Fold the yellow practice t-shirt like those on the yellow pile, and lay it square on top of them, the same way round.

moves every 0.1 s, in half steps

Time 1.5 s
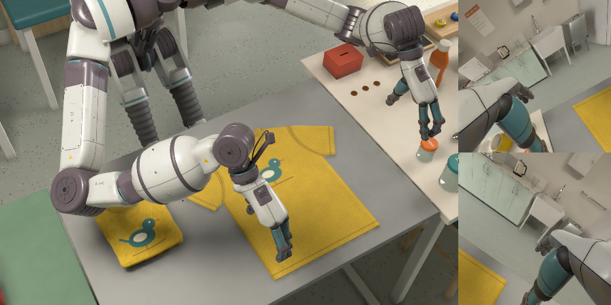C551 R521797428500600500553500415119t521486652i530630654m506630655e405795455 L620783508500600499447501585119t522514652i530370654m506370654e603798620

hold
B496500500
B487500500
B475500500
B462500500
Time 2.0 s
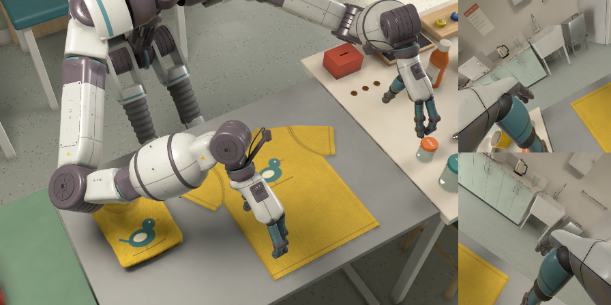C551 R518798433499600501553501415119t521486652i530630654m506630655e402795459 L617784513500600500447500585119t522514652i530370654m506370654e600798624

B450500500
B442500500
B437500500
B434500500
B433500499
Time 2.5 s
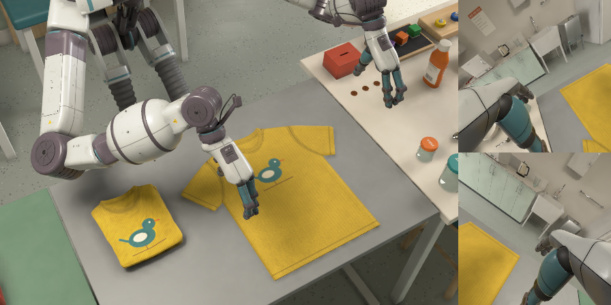C551 R501797460500600500553500415119t521486652i530630654m506630655e386795485 L599783540500600500447500585119t522514652i530370654m506370654e584798650

B436500499
B441500500
B449500500
B459500500
B471500500
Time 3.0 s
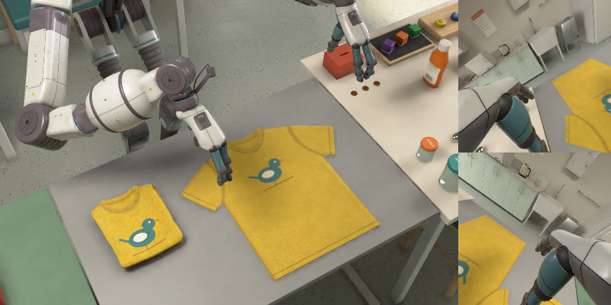C551 R486796484500600500553500415119t521486652i530630654m506630655e371795510 L584782564500600499447501585119t522514652i530370654m506370654e569798675

B483500500
hold
hold
hold
hold
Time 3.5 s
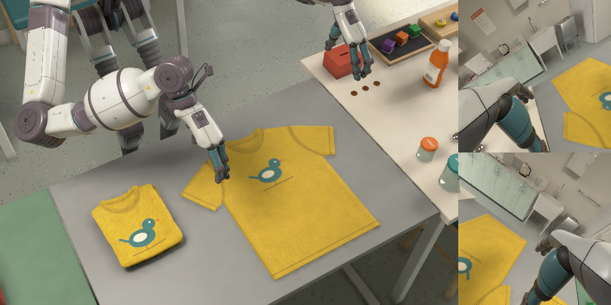C551 R485797485500600500553500415119t521486652i530630654m506630655e368795513 L584783565500600500447500585119t522514652i530370654m506370654e567798678

hold
hold
hold
hold
R505504493t500501500i500499500m500499500 L503506487t500499500i500501500m500501500
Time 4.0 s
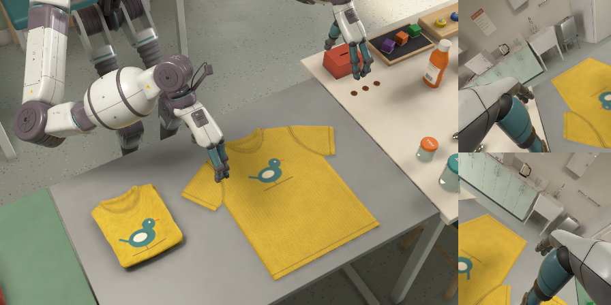C551 R485797485500600500553500415119t521486652i530629654m506630655e368795513 L583783565500600499447501585119t522514652i530370654m506370654e567798678

R512506487t500504501i500496501m500495500 L504508478t500496501i500504501m500505500
R519512479500502500500t500504501i500495501 L504514464500502500500t500496501i500505501
R526516471t500506501i500494501m500495500 L507520452t500494501i500506501m500505500
R534522465500502500500t500506501i500495500m500495500 L508528436500502500500t500494501i500505500m500505500
R537524459t500506500i500496500m500495500 L511534425500502500500i500501500m500501500
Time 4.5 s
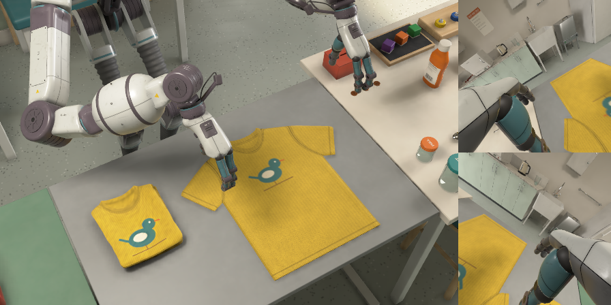C551 R491801479499600501552501414107t522495654i530621655m506623654e373795513 L585788553500600500448500586107t522506653i530379655m506377654e566800669

R539528458499502498500t500504500i500496500m500495500 L511538420500504500500t500486502i500507501m500505500
R538528456t500504500i500496500m500495500 L512540422t500498500i500502500m500503500
R537532459497502499500t500505500i500496500m500495500 L511540425499502498500t500499499i500503499m500505500
R537532459497504499500i500496500m500495500e530496501 L511542425t500500499i500502499m500505500
R537532459t500504500i500496500m500495500 L510542426499502498500i500504500m500505500
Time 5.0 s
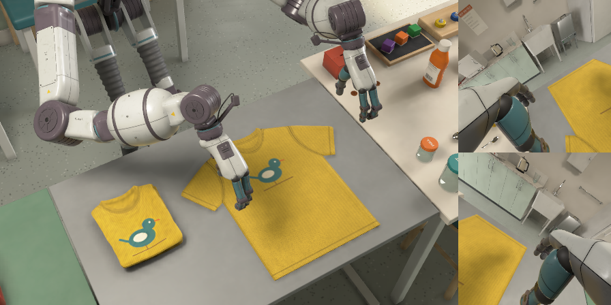C551 R501809468499600501549501413092t522502653i530614655m506615654e382795514 L589798533499600501450499587095t522500654i530384654m506384654e562801654

R536532460t500504500i500496500m500495500 L510544426t500496500i500506500m500505500
R536534460t500504500i500496500m500495500 L511546428496502497500t500496500i500505500m500505500
R537536461499502498500t500504500i500496500m500495500 L511548428t500495500i500505500m500505500
R535536462t500504500i500496500m500495500 L511548429497502499500t500493500i500505500m500505500
R535538462t500505500i500495500m500495500 L510546430t500496500i500505500m500505500
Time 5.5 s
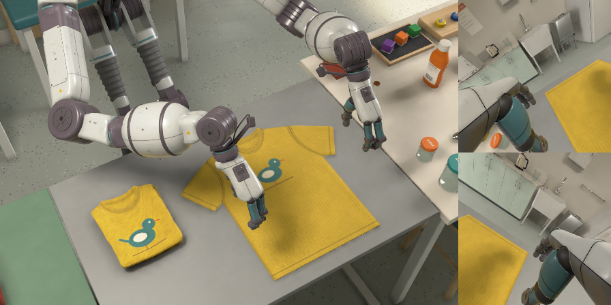C551 R510818457499600501549501413079t522508653i530608655m506607654e392794515 L592810514499600501452499588080t522492654i530392655m506391654e557802639

R532538461i500496500m500495500 L511550432t500494500i500505500m500505500
R533540463t500505500i500495500m500495500 L511548432i500505500m500506500
R533540463i500496500m500495500 L509552433t499493500i500505500m500505500
R532540466t500505500i500495500m500495500 L509552433499500498500t500496500i500505500m500505500
R532540466t500507500i500495500m500495500 L510554435t500494500i500505500m500505500
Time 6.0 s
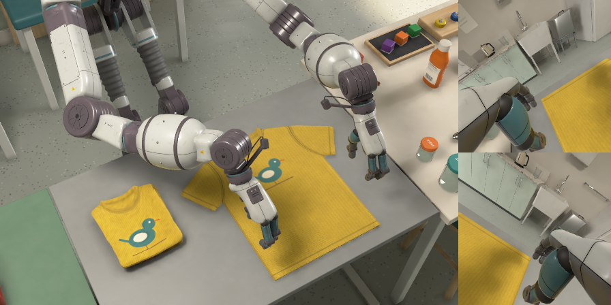C551 R519828448499600501549501413065t522515653i530601655m506599655e402794517 L594823496499600501452498588065t521485654i530400655m506399654e551801625

R530542467t500505500i500494500m500495500e537492506 L509556437i500505500m500506500
R530546467t500506500i500495500m500495500e538490508 L509558437t500494500i500505500m500505500
R529546468i500495500m500495500 L510558439t500497500i500505500m500505500
R528544470t500504500i500494500m500495500 L508554445t500496500i500505500m500505500
R523540475t500504500 L507554452t500496500i500504500m500504500
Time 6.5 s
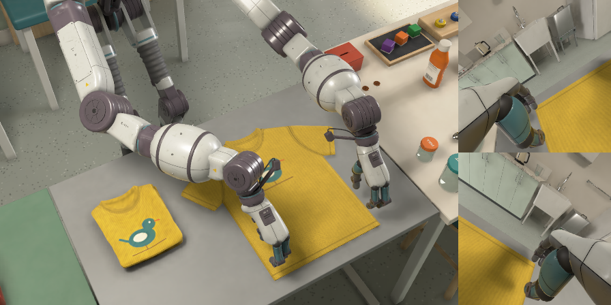C551 R526840440499600501549501413049t522522653i529592655m506591654e413791520 L596838481499600501452498588050t522478654i529408655m506408654e543797610

R521536478t500504500 L506546459t500496500
R516530483t500506499i500495499m500498499 L505538466t500493499i500505500m500502500
R512522487t500501500i501500500m499500500 L504528473t500499500i500501500m500501500
R509516491i500501500m500501500 L502520481t499500500i500499500
Rt500499500 L502510490t500501500
